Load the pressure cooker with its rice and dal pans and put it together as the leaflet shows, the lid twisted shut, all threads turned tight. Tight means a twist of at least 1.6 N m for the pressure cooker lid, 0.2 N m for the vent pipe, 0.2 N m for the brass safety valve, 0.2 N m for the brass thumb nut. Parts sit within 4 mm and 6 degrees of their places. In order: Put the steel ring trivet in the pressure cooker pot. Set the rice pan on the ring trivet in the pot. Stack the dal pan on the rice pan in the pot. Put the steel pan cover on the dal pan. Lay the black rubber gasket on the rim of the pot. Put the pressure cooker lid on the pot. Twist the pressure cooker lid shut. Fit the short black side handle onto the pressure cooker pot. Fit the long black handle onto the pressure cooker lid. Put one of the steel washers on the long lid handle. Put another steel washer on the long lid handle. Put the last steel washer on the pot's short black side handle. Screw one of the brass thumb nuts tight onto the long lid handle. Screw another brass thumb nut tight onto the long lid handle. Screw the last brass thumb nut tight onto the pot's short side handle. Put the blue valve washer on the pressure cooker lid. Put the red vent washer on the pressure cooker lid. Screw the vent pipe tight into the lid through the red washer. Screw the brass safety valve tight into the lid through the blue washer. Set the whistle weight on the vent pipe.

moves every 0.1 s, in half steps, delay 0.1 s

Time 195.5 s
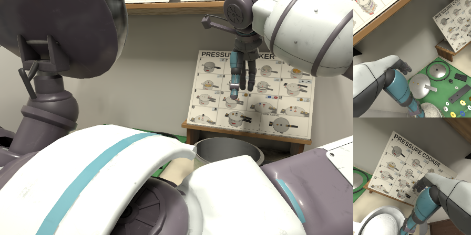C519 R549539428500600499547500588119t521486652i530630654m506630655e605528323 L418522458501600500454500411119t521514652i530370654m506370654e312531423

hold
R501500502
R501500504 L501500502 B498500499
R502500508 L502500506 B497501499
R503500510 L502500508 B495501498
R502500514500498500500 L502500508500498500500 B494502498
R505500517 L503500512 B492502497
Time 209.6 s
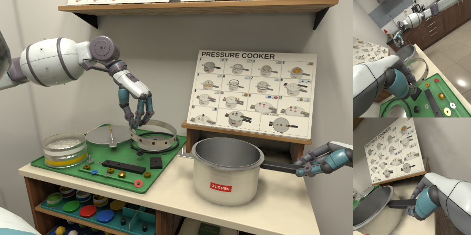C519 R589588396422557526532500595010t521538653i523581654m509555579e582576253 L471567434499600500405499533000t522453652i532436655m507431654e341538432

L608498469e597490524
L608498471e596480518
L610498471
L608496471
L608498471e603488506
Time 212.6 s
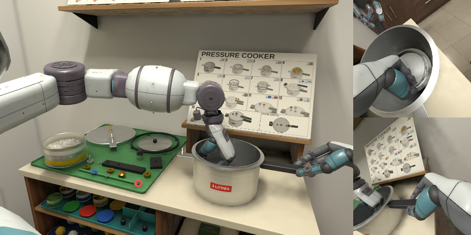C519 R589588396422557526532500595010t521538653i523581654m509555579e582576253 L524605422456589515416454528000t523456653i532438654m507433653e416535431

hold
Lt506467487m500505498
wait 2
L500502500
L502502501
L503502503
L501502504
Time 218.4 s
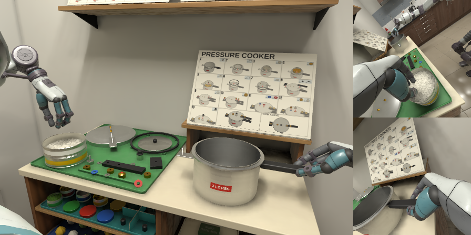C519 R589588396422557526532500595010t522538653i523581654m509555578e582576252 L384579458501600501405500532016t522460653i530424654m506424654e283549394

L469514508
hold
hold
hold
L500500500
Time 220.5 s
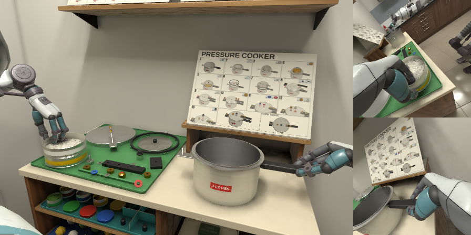C519 R589588396422557526532500595010t522538653i523581654m509555578e582576253 L379594460500600500405500532024t521464653i530421654m505420654e282550391

hold
Li501499501
hold
R500500500
Li500499500
L500500500
L500498500
hold
L500498500
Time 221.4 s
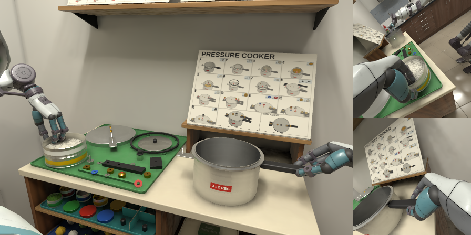C519 R589588396422557526532500595010t522538653i523581654m509555578e582576252 L379594460500600500405500532024t521464653i530419655m505420655e282550392

hold
Li500501500
hold
Lt500497500i500503500m500504500
Lt500495500i500505500m500506500
Li500505500m500506500
Lt500496500i500505500m500506500
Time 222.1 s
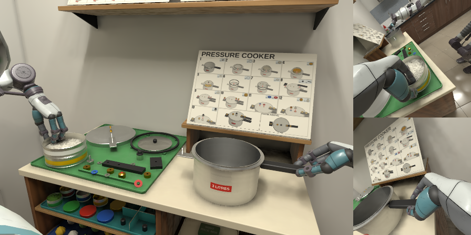C519 R589588396422557526532500595010t522538653i523581654m509555578e582576252 L379594460500600500405500532015t522460653i530424655m505425655e282550392

Lt500496500i500505500m500506500
Lt500496500i500506500m500506500
Lt500496500i500506500m500501499
Lt500496500i500506500
Lt500496500i500505500
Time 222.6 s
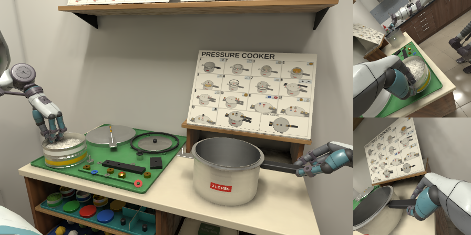C519 R589588396422557526532500595010t522538653i523581654m509555578e582576252 L379594460500600500405500532003t522455653i530433655m505429655e282550392

Lt500497499i499503499m500503499
Lt501486495i499510496m501507498
Lt503475490i499516492m501511496
L500494500499500498500t504471487i499519491m501511495
L500480500499500496500t504470487i499519491m501511495
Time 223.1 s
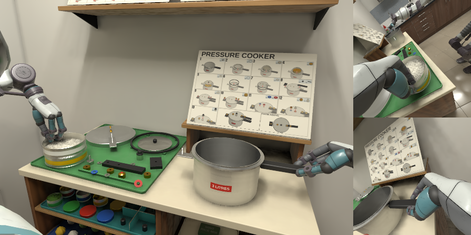C519 R589588396422557526532500595010t522538653i523581654m509555578e582576252 L379594460500600500405500532000t521452653i529435654m506432654e282550391

L501462502498500492500
L502448501495500489500t504472488i502519491
L504436499494500487500i503520491
L508426498494500487500
L519422495494500487500
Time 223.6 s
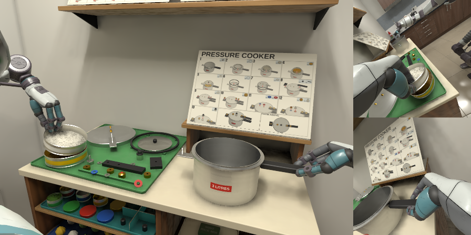C519 R589588396422557526532500595010t522538653i523581654m509555578e582576252 L380582460508600497406509532000t522451652i529434655m507432655e282549391

L546428488496500486500
L573442480497500490500
L592458473
L604468470
L610472469e542494547
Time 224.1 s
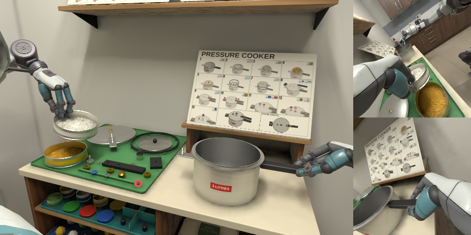C519 R589588396422557526532500595010t522538653i523581654m509555578e582576253 L399566455515599494407516532000t523451652i531434655m507431655e289549400

L610472469m500512493
L608472469
L608474469
L608476469e559492549
L610478469e560490546
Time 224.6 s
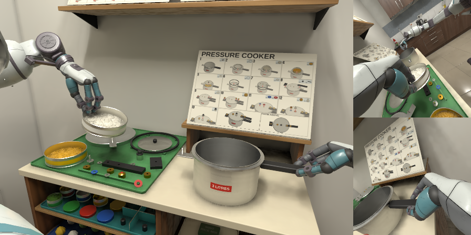C519 R589588396422557526532500595010t522538653i523581654m509555578e582576252 L428560447515599494407516532000t523451652i531434655m507431655e304547414

L610480469e568486546
L612482468e575488546
L610488469e573488542
L610494469e577496541
L610492471e581492538
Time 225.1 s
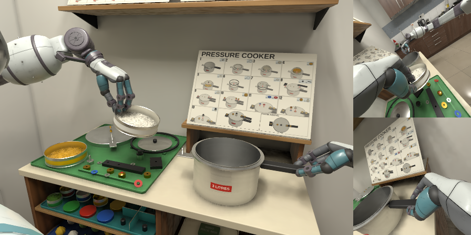C519 R589588396422557526532500595010t522538653i523581654m509555578e582576253 L456557439515599494407516532000t523451652i531434655m507432655e324544426

L612494470e584490535
L612496468e585484531
L610496469
L610494469
L610496471e593488521
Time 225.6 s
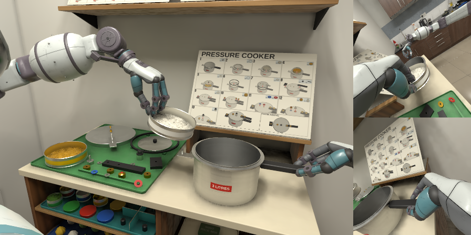C519 R589588396422557526532500595010t522538653i523581654m509555578e582576253 L486555431515599494407516532000t523451652i531434655m507431655e349540434

L612496470e595482516
L612496470e596482511
L612496470
L604508472
L589528476e573504501
